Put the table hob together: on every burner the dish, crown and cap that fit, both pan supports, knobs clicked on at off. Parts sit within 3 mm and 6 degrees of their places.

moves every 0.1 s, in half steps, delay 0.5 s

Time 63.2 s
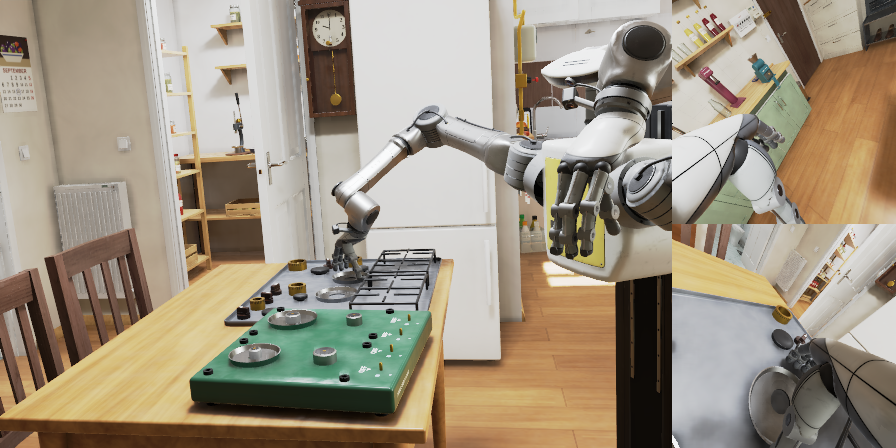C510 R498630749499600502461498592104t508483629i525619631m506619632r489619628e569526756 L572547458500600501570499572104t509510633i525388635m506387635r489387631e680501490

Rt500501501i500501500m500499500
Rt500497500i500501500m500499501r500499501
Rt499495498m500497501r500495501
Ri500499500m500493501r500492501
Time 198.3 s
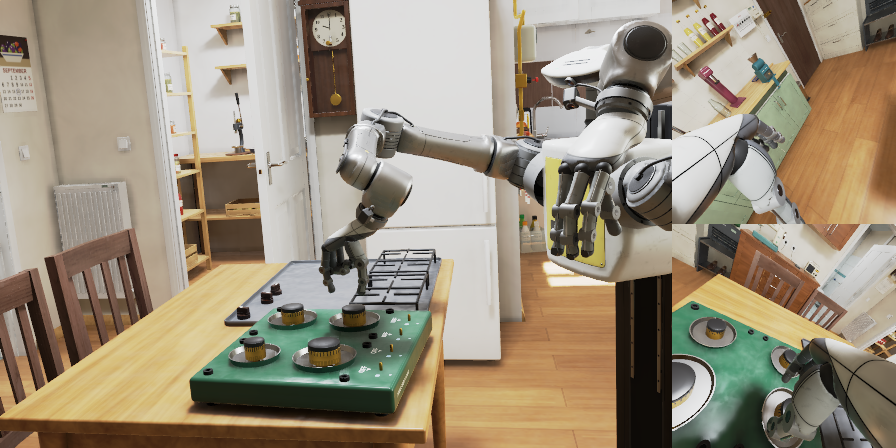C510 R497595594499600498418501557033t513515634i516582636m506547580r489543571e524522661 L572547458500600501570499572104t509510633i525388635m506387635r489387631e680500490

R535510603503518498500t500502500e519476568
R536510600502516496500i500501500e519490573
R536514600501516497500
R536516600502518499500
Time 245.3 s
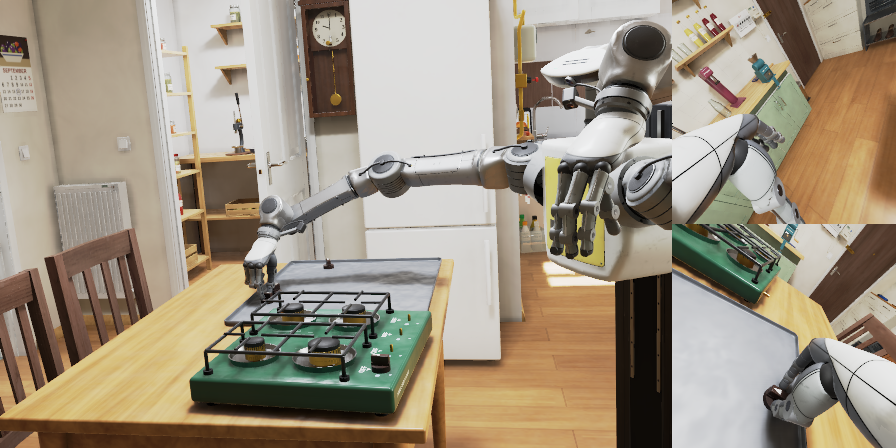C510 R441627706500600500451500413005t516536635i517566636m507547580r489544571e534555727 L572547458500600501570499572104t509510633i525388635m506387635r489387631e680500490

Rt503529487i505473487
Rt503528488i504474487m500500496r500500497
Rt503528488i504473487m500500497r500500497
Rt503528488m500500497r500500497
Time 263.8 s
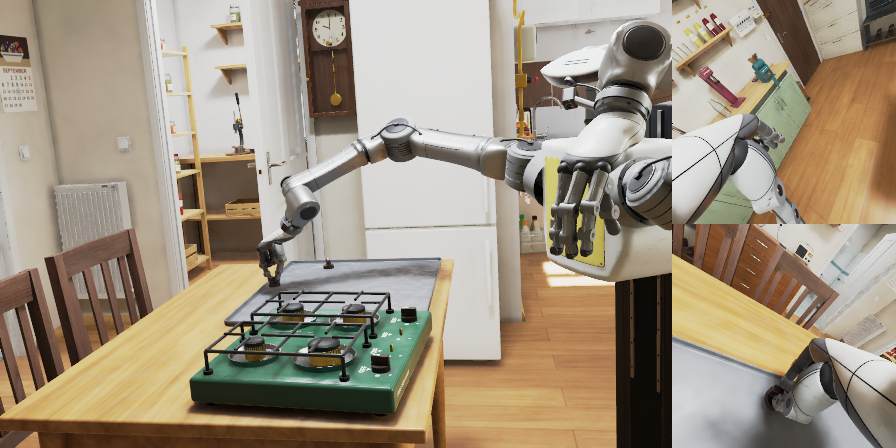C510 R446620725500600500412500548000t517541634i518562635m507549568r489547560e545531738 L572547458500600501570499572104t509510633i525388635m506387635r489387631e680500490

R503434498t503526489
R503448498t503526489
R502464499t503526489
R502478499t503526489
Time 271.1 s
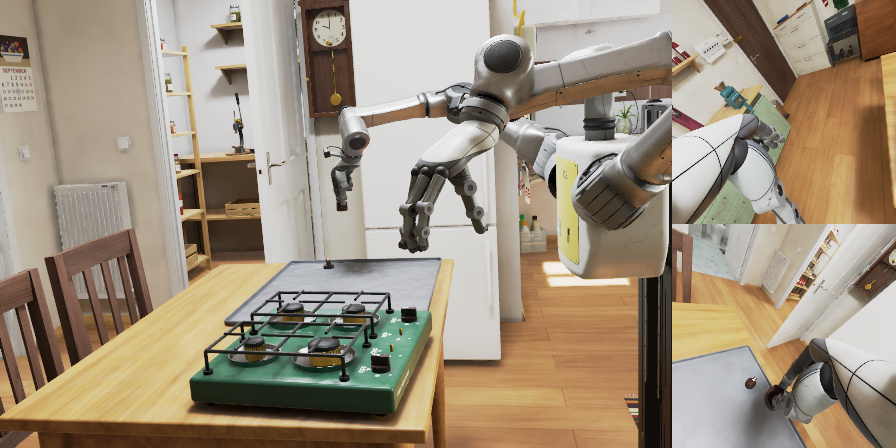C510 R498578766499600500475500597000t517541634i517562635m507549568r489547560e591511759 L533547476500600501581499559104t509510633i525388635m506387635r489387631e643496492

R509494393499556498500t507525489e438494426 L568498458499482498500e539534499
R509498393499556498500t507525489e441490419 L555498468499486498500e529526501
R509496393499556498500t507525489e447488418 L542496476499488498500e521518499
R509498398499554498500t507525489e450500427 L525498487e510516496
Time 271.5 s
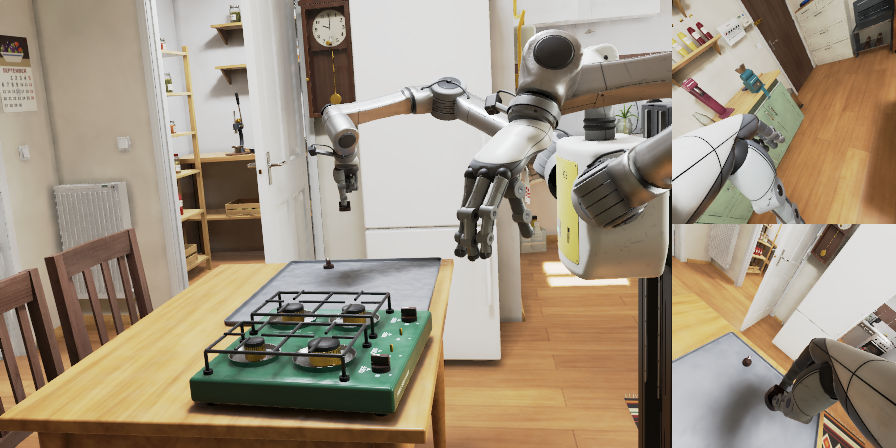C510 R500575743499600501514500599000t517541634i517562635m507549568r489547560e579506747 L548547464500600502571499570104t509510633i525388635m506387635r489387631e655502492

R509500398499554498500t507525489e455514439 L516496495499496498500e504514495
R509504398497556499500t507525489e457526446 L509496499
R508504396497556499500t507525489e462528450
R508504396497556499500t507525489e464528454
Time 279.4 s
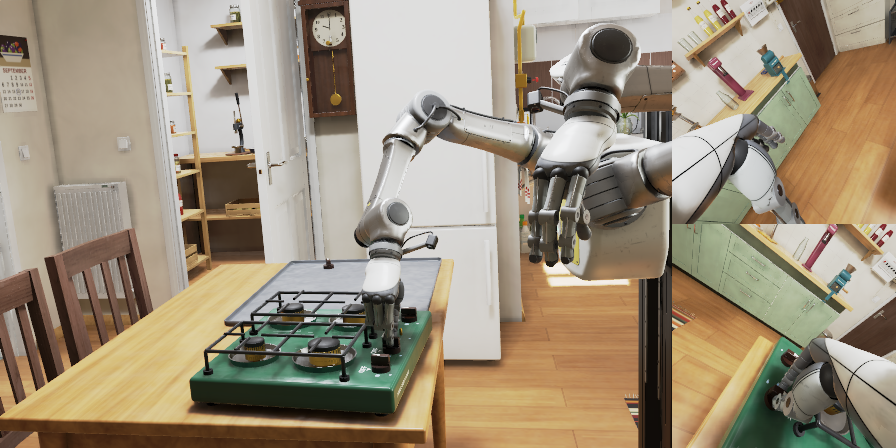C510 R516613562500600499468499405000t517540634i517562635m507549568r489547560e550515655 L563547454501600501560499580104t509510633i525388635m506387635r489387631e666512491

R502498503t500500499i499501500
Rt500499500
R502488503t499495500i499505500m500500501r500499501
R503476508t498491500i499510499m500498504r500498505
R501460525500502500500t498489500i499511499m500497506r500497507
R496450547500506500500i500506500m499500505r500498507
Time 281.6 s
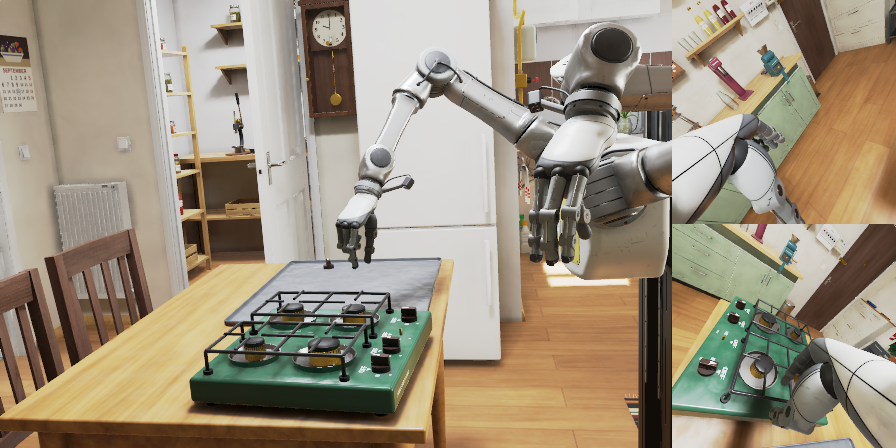C510 R506590636499600499435499424019t515526634i516576635m506546579r489544571e566489711 L563547454501600501560499580104t509510633i525388635m506387635r489387631e666512491

R487500628503518501500e537520567
R486502629503518501500e536526565
R486504629502520499500e535528561
R486506626499520498500
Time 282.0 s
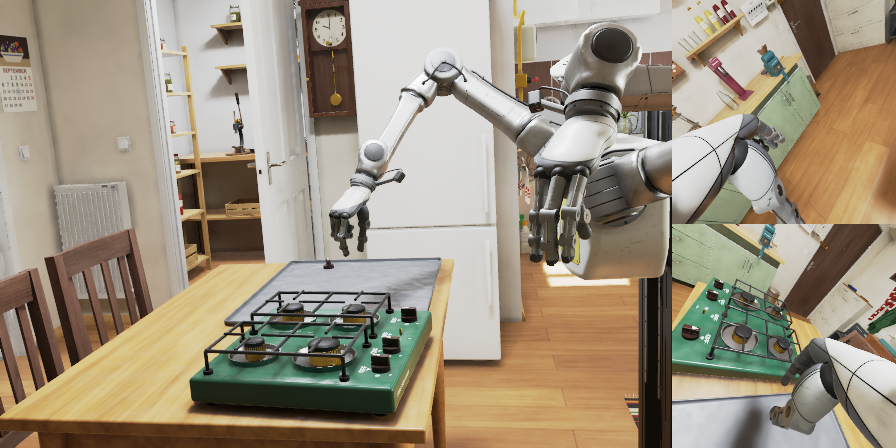C510 R502590663500600499425499434019t515526634i516576635m506546579r489544571e574489727 L563547454501600501560499580104t509510633i525388635m506387635r489387631e666512491

R485506624500518500500
R486508626502518499500e531544554
R486510626502518499500e531558558
R486512629501520502500e529566558
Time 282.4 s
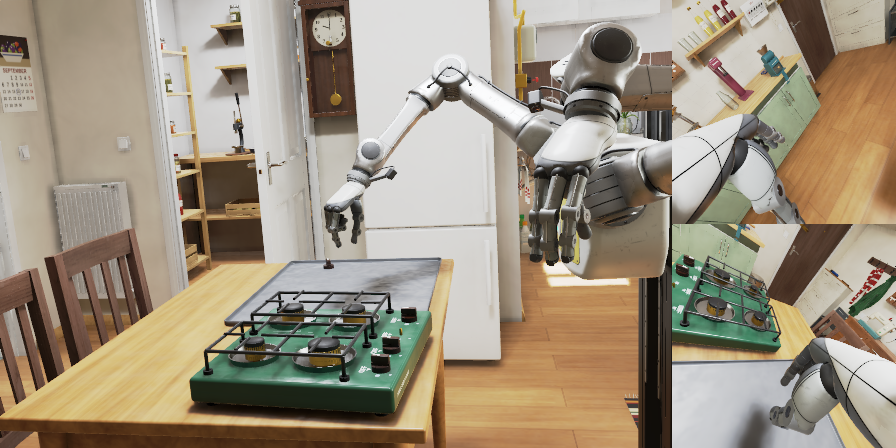C510 R498590687499600500418499443019t515526634i516576635m506546579r489544571e581493738 L563547454501600501560499580104t509510633i525388635m506387635r489387631e666512491

R486514626501520502500e525562548
R488514625502518499500e517552534
R487518623502518499500
R486520622501518502500
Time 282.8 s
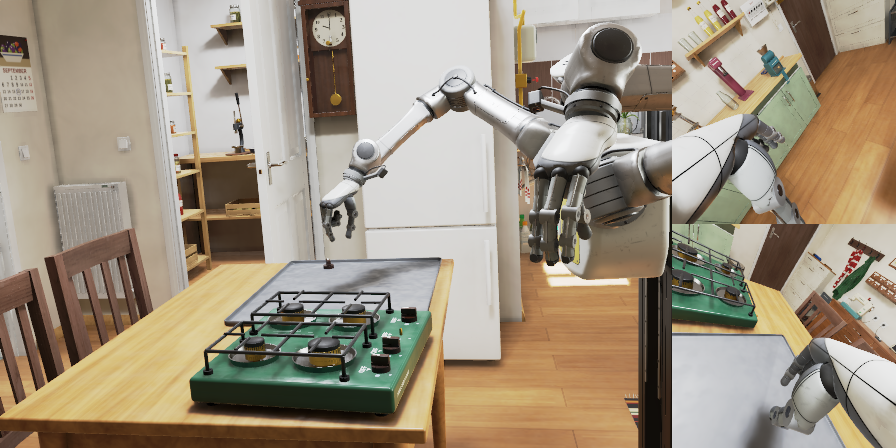C510 R494592717500600499410500456019t515526634i516576635m506546579r489544571e590504754 L563547454501600501560499580104t509510633i525388635m506387635r489387631e666512491

R486524622501520502500
R487528623501520502500
R485534620501518502500
R486542617501518502500
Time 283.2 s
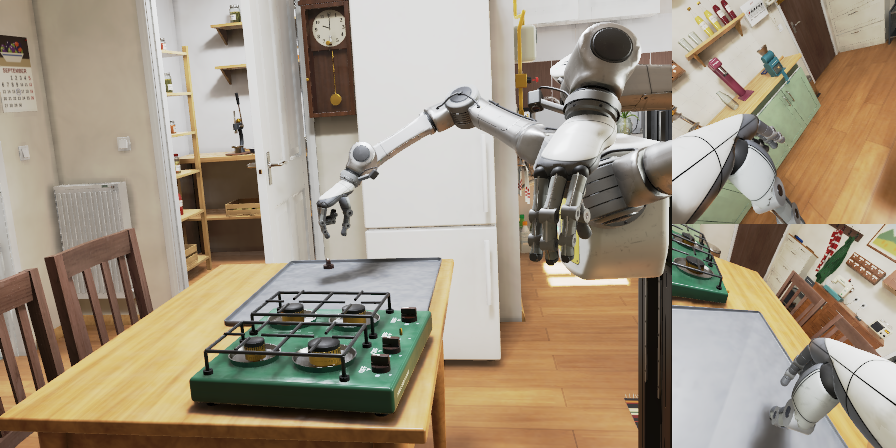C510 R491595741500600500405500468019t515526634i516576635m506546579r489544571e594514761 L563547454501600501560499580104t509510633i525388635m506387635r489387631e666512491

R485550606501516502500
R489556592503514501500
R493558568503510501500
R495554541502508503500
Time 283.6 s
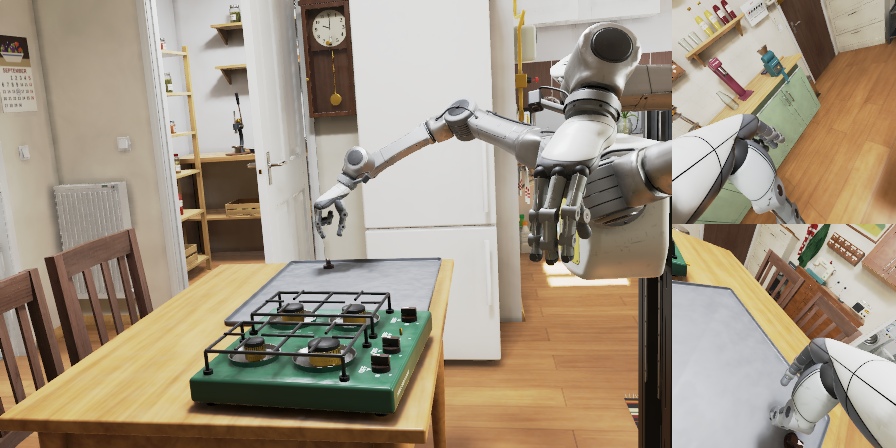C510 R487602770500600499402500483019t515526634i516576635m506546579r489544571e592526765 L563547454500600501560499580104t509510633i525388635m506387635r489387631e666512491

R496542517
R499526503
R501512497
hold
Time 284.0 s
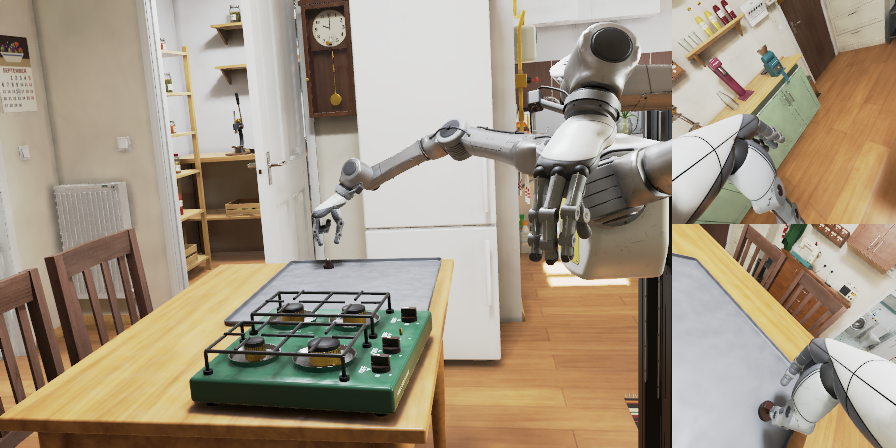C510 R485612789501600499400501492019t515526634i516576635m506546579r489544571e588537765 L563547455501600501560499580104t509510633i525388635m506387635r489387631e666512491

hold
hold
hold
hold
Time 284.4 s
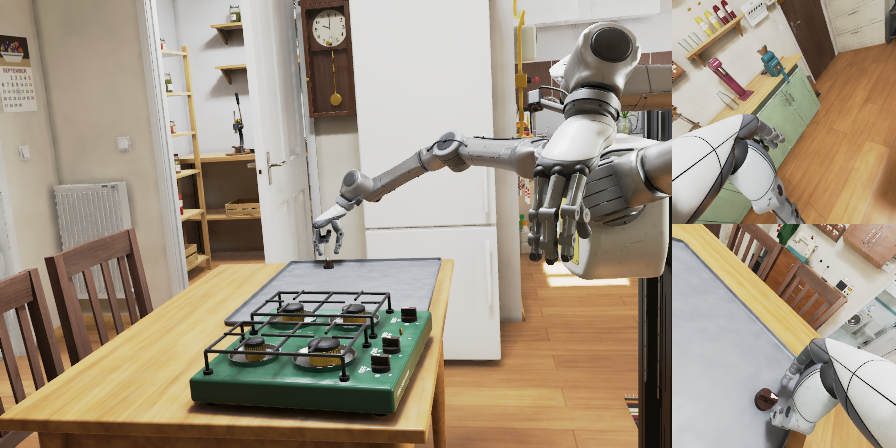C510 R484620793500600500400500494019t515526634i516576635m506546579r489544571e585545765 L563547455501600501560499580104t509510633i525388635m506387635r489387631e666512491

R502498499
R501498497
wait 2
R502500499500498500500
R499512494500490500500t501503500i500496500
R497526488500484500500t501505500i500495500
R496530490500488500500i500495500
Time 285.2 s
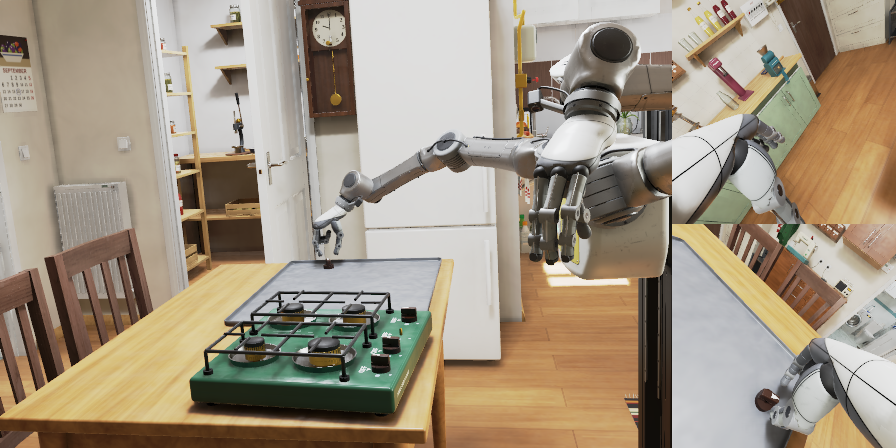C510 R484621792499600500400499494019t515526634i516576635m506546579r489544571e585545765 L563547454501600501560499580104t509510633i525388635m506387635r489387631e666512491

R500526496500494500500t501504500i500495500
R502512499t501503500i500495500
R503504498t500503500i500494500
Rt500503500i500494500
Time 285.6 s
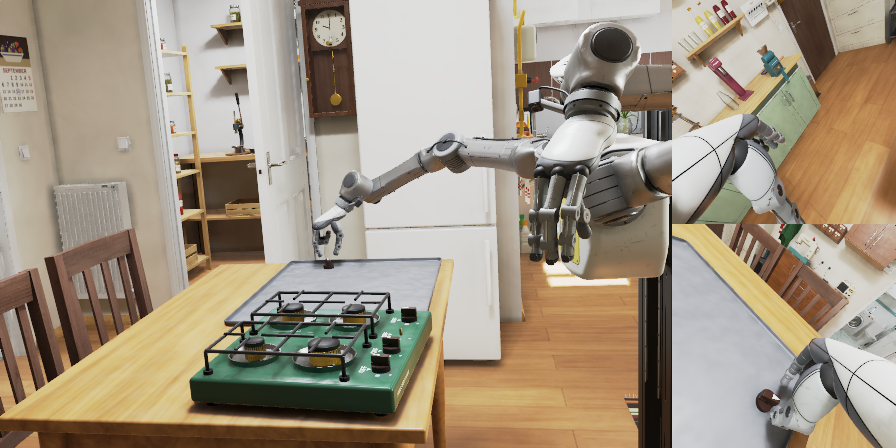C510 R484622792500600500400500491018t515527634i516575636m506546579r489544571e584547764 L563547454501600501560499580104t509510633i525388635m506387635r489387631e666512491

Rt500503500i500494500
Rt501504500i501494500
Ri501494500
Rt500499500i501494500
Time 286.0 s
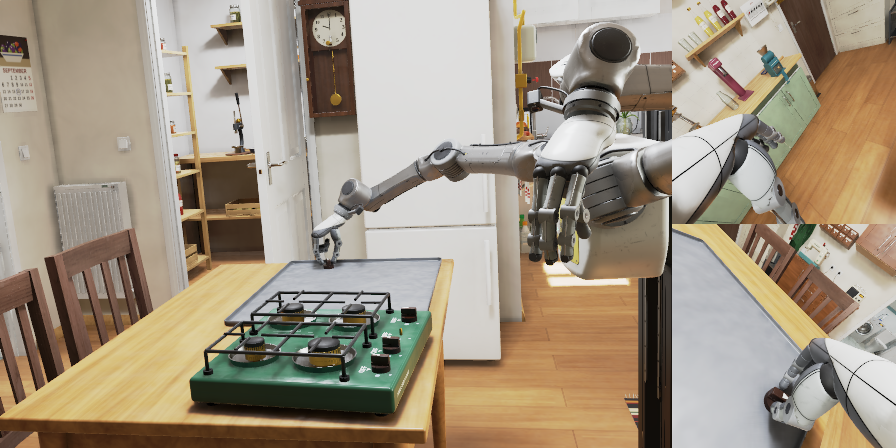C510 R483627790500600500401500485009t516532634i517568636m506546579r489544571e583552763 L563547455501600501560499580104t509510633i525388635m506387635r489387631e666512491

Rt501509497i502489496m500500499r500500499
Rt502521493i503480491m501500497r500500497
Rt504530488i505474486m501500496
Rt503529488i505475487r500500497
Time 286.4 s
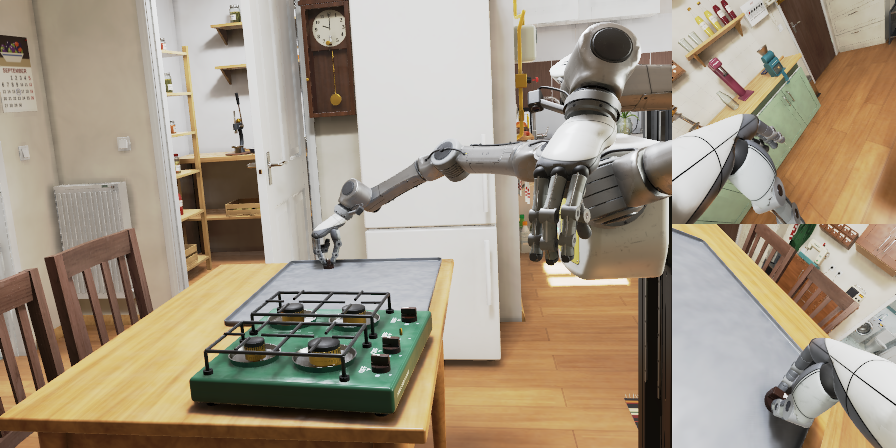C510 R483627790500600500401500486003t516535634i517562636m506547580r489544571e583552763 L563547454501600501560499580104t509510633i525388635m506387635r489387631e666512491

Rt503529488i505474487m500500497r500500497
R502492499t503528489m500500497r500500497
R502486499t503528489i505473487m500500497r500500497
R502478499t503528489m500500497r500501497
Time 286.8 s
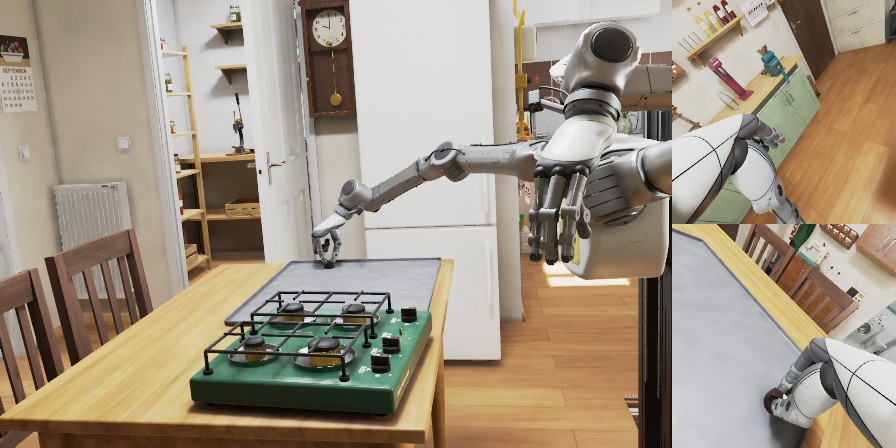C510 R483627790500600500401500486001t516535634i517558636m506547578r489544570e583552763 L563547454501600501560499580104t509510633i525388635m506387635r489387631e666512491

R502474499t503528489m500500497r500501497
R502478499t503527489m500500497r500501497
R503484501t503527489m500501497
Rt503527489r500501498
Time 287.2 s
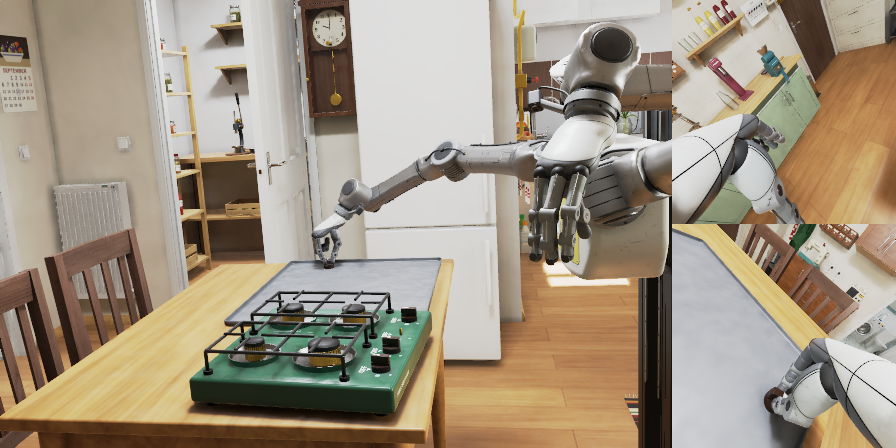C510 R483626790500600500401500486000t516537634i518559636m507547574r489544566e583551764 L563547455501600501560499580104t509510633i525388635m506387635r489387631e666512491

Rt503527489m500501498
Rt503527489m500501499r499502499
Rt503527489
R502496499t503527489
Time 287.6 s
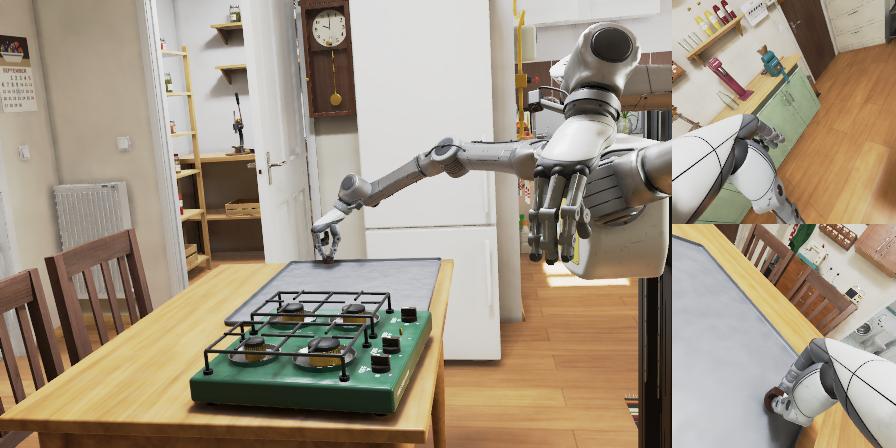C510 R483623790500600500401500485000t516538634i517559636m507547570r489545562e583549764 L563547454501600501560499580104t509510633i525388635m506387635r489387631e666512491

R502484496t503527489
R504470488500498500500t503527489
R507456470500494500500t503527489
R511448449500492500500t503527489
R515444425500490500500t503527489
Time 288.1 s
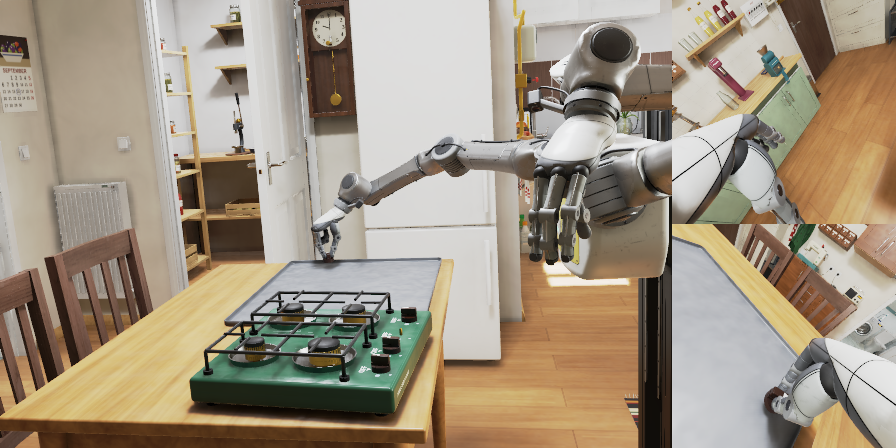C510 R483622790500600500401500485000t516538634i517559636m507549568r489547560e584549764 L563547454501600501560499580104t509510633i525388635m506387635r489387631e666512491

R519446406499486498500t503527489
R520454396499484498500t503527489e522438498
R520460391497484499500t503527489e516446495
R520466389497484499500t503527489
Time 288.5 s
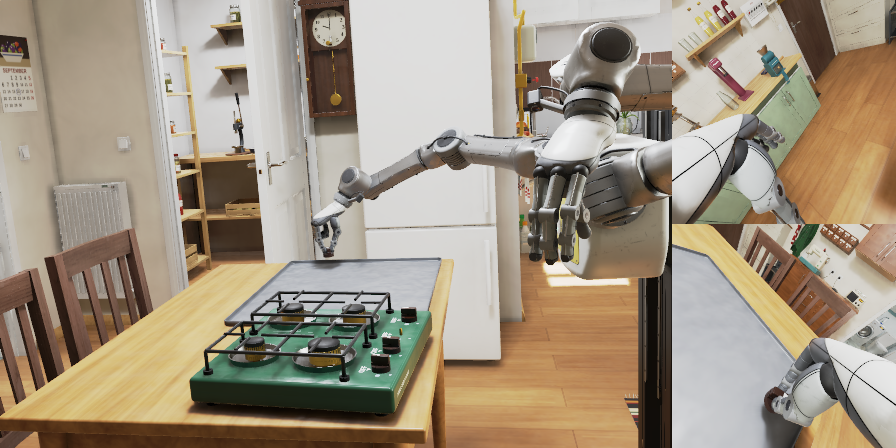C510 R484614784500600500402500482000t516538634i517559636m507549568r488547560e587540765 L563547455501600501560499580104t509510633i525388635m506387635r489387631e666512491

R521470390497482499500t503527489
R521474390499482498500t503527489
R520474389499482498500t503527489
R521476386499482498500t503527489
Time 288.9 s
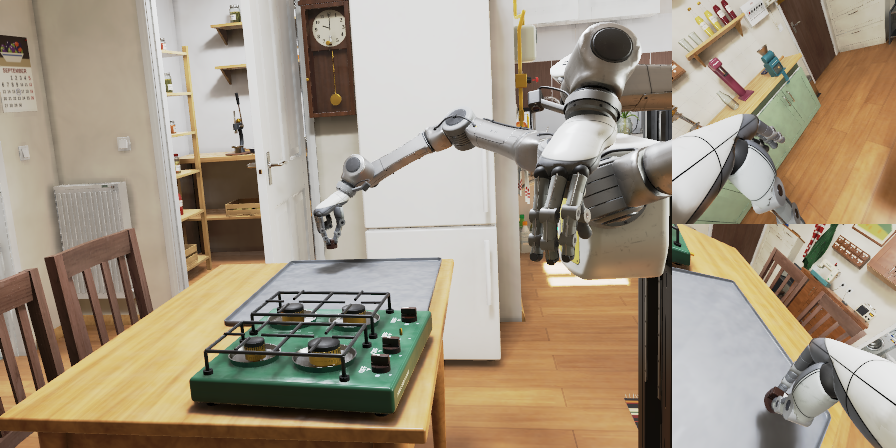C510 R488605766500600501404500474000t516538634i517559636m507549568r488547560e592530766 L563547454501600501560499580104t509510633i525388635m506387635r489387631e666512491

R521480386497484499500t503527489
R522482388497484499500t503527489
R523482389499482498500t503527489
R522484388499482498500t503527489
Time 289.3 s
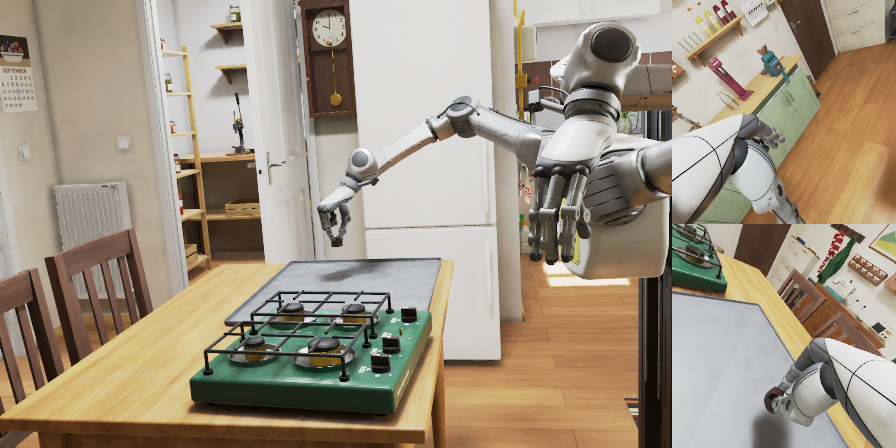C510 R492600743499600500408500462000t516538634i517559636m507549568r488547560e595521765 L563547454501600501560499580104t509510633i525388635m506387635r489387631e666512491

R520486389497484499500t503527489
R520488389498484501500t503527489
R522488388498482501500t503527489
R522488388499482498500t503527489
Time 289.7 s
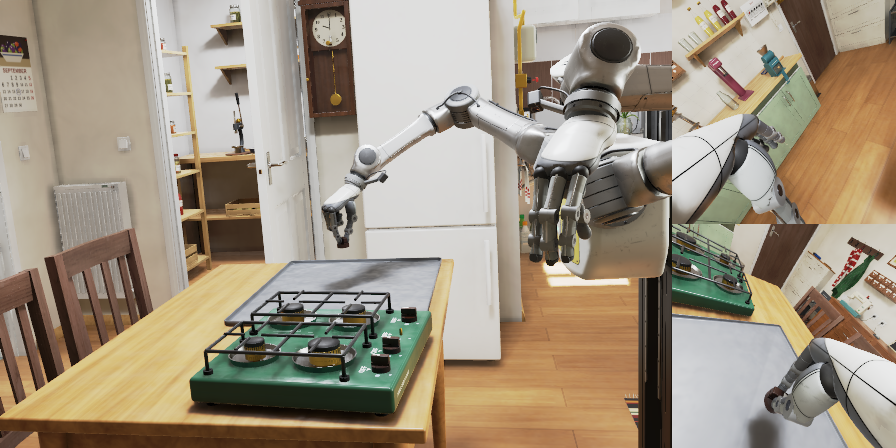C510 R497596719499600500413499451000t516538634i517559636m507549568r488547560e593514761 L563547454501600501560499580104t509510633i525388635m506387635r489387631e666512491

R523490389499484498500t503527489
R523492389498484501500t503527489
R522494388498482501500t503527489
R520494389497482499500t503527489
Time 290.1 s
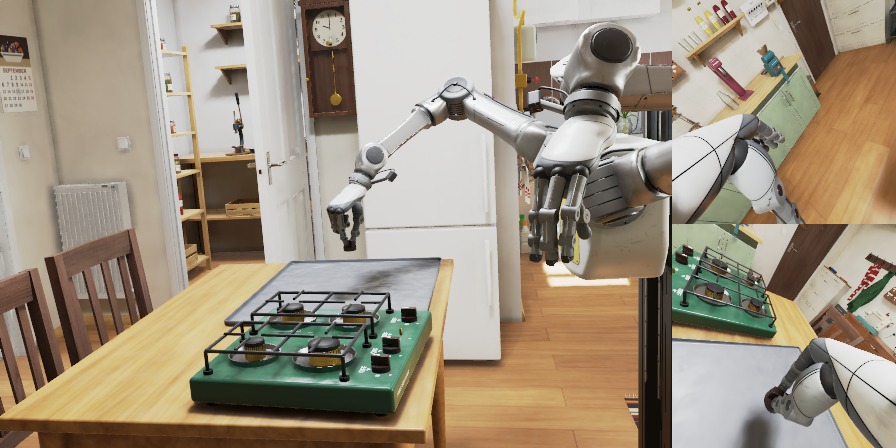C510 R502593692499600499421499439000t516538634i517559636m507549568r488547560e585505752 L563547454501600501560499580104t509510633i525388635m506387635r489387631e666512491

R521496390497484499500t503527489
R522498392498484501500t503527489
R523498389498482501500t503527489
R523500389498482501500t503527489
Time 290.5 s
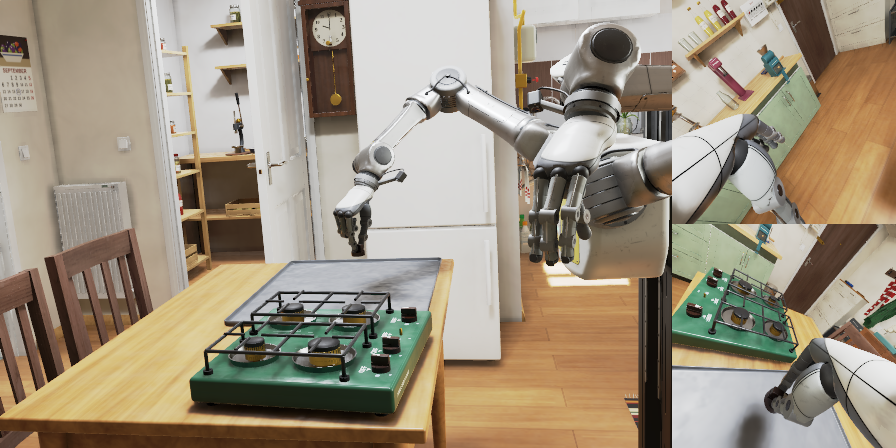C510 R506591668500600499429499430000t516538634i517559636m507549568r488547560e577499740 L563547454501600501560499580104t509510633i525388635m506387635r489387631e666512491

R521502390498484501500t503527489
R520504389498484501500t503527489
R523506389498484501500t503527489
R522510392498484501500t503527489e467506412
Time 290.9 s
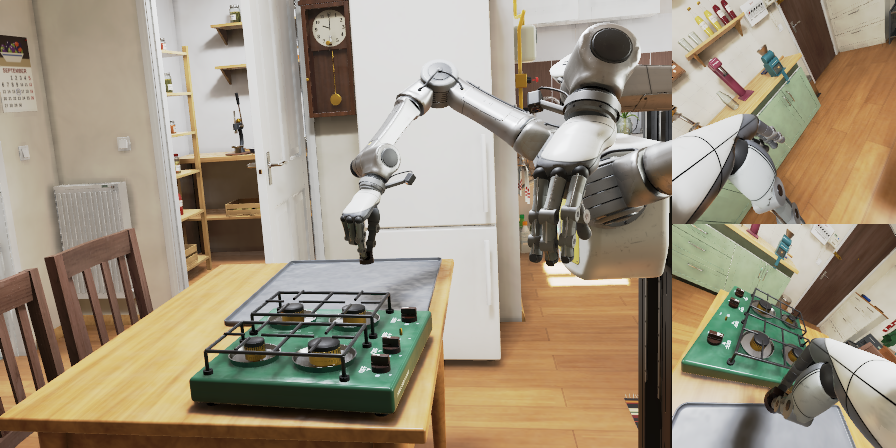C510 R510591647500600499437499422000t516538634i517559636m507549568r488547560e570497729 L563547454501600501560499580104t509510633i525388635m506387635r489387631e666512491

R521512390497484499500t503527489e469510409
R522518392497484499500t503527489
R520524396498484501500t503527489
R518534404498484501500t503527489
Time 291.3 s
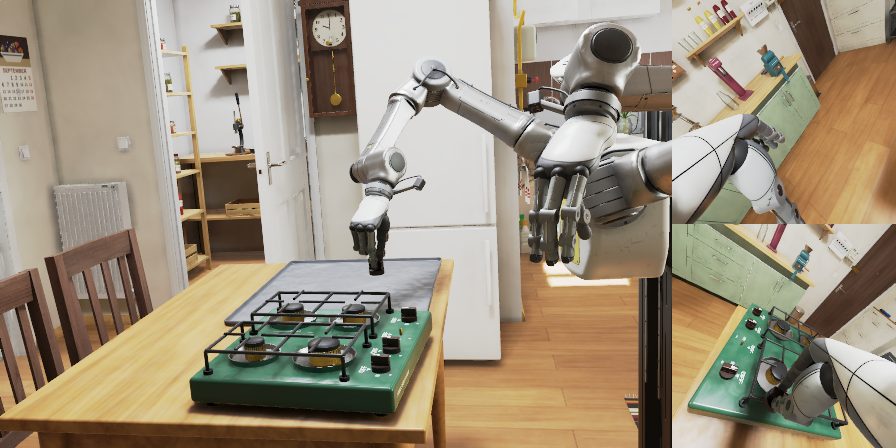C510 R515592623500600499447499415000t516538634i517559636m507549568r488547560e562495712 L563547454501600501560499580104t509510633i525388635m506387635r489387631e666512491

R517540417498488501500t503527489
R513544445497492502500t503527489
R508540471t503527489
R504530491498498501500t503527489
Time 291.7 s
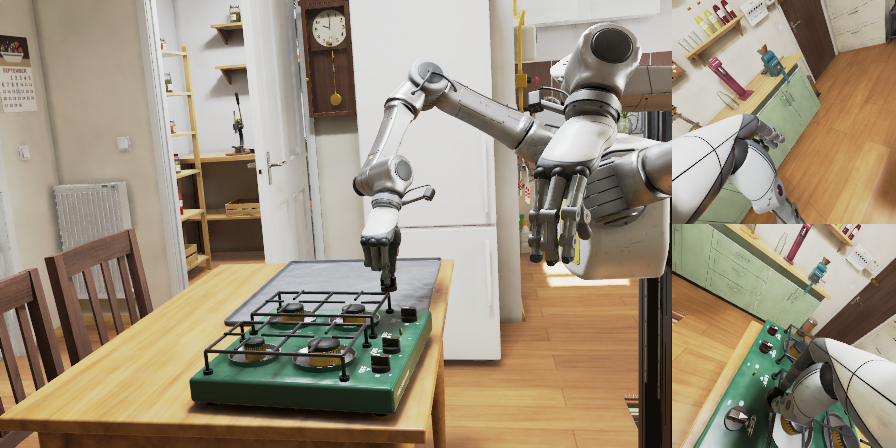C510 R520596599501600499458499409000t516538634i517559636m507549568r488547560e556497692 L563547454501600501560499580104t509510633i525388635m506387635r489387631e666512491

R502518499t503527489
Rt503527489
Rt503527489
Rt503527489
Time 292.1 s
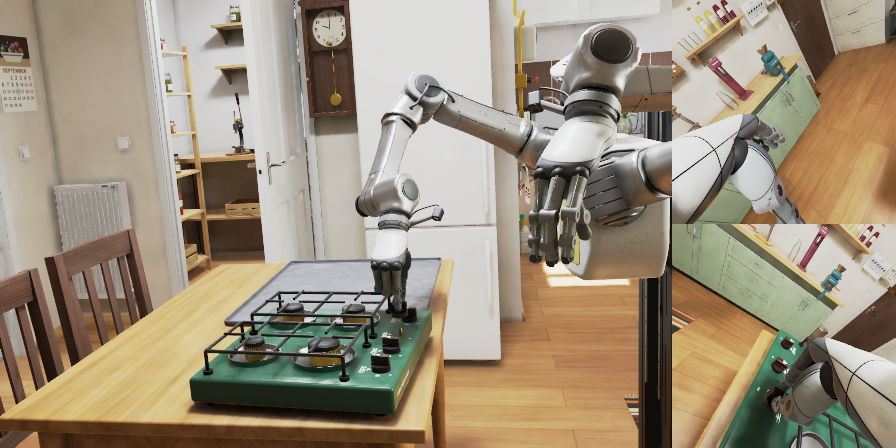C510 R523605583501600498465499406000t516538634i517559636m507549568r488547560e551504677 L563547454501600501560499580104t509510633i525388635m506387635r489387631e666512491

Rt503527489
Rt503527489
Rt503527489
R502500503t503527489
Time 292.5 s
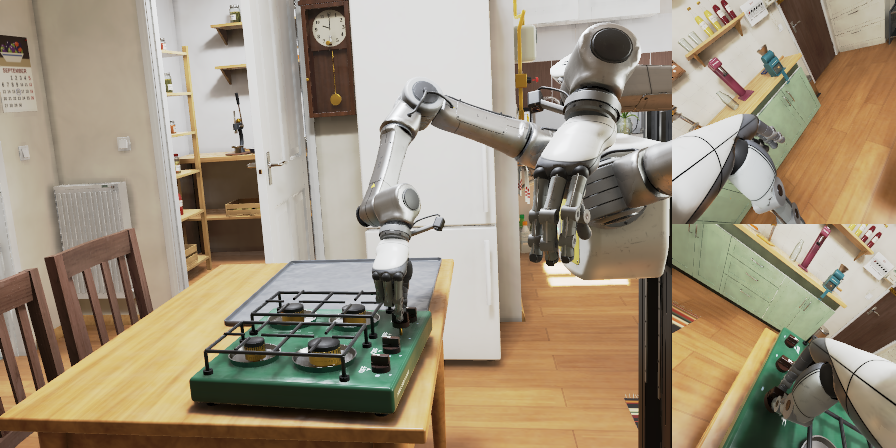C510 R523608583501600498466498406000t516538634i517559636m507549568r488547560e549508676 L563547454501600501560499580104t509510633i525388635m506387635r489387631e666512491

Rt503527489
R502498503t503527489
Rt503527489
Rt503527489
Rt503527489
Rt503527489
R501500502499500503500t503527489
R500504504t503527489
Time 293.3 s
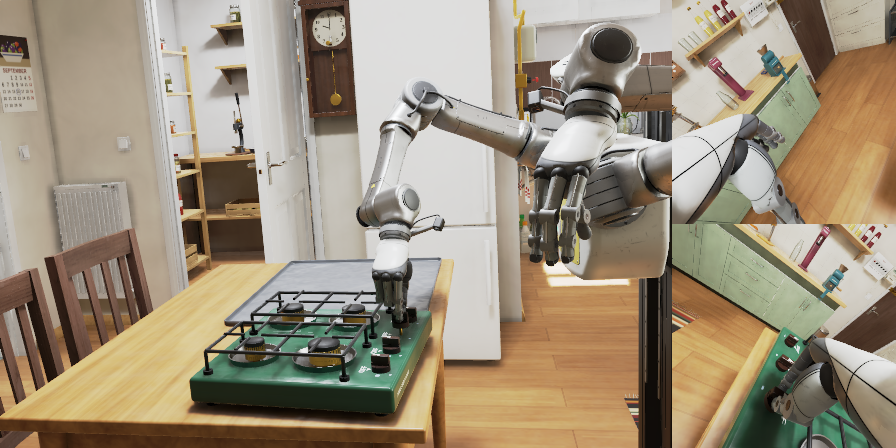C510 R523608583501600498466498406000t516538634i517559636m507549568r488547560e549508676 L563547454501600501560499580104t509510633i525388635m506387635r489387631e666512491

R502508503t503527489
R503508501t503527489
R503510501t503527489
R501510502t503527489
R501510502t503527489
R503510501t503527489
